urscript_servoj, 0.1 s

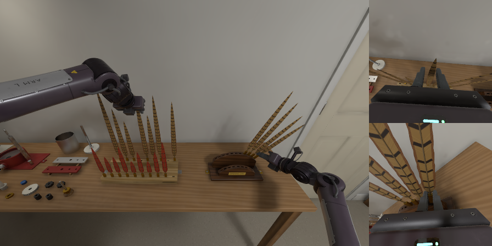R joints 23 27 21 67 -56 -16 -119, 687 -415 112, 86 32 -39, 0 -77 -64, 11. L joints 123 37 -113 81 -58 -5 134, 721 219 362, 71 0 -70, 0 -100 0, 28. Torso joints 697. Base. Head 0 31. Camera 147 -1 651, 85 0 -53, 0 -100 0
servoj([0.3977, 0.4794, 0.3732, 1.1629, -0.9786, -0.2749, -2.0832]) # right
rq_move(229) # right
servoj([2.1460, 0.6412, -1.9772, 1.4072, -1.0139, -0.0901, 2.3469]) # left
rq_move(190) # left
set_torso([0.697])
set_base([0.000, 0.000, 0.0000])
set_head([-0.0007, 0.5488])

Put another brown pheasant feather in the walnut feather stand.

servoj([0.3859, 0.4672, 0.3640, 1.1642, -0.9604, -0.2697, -2.0942]) # right
rq_move(239) # right
servoj([2.1446, 0.6395, -1.9769, 1.4077, -1.0147, -0.0910, 2.3482]) # left
rq_move(225) # left
set_base([0.000, 0.000, -0.0002])
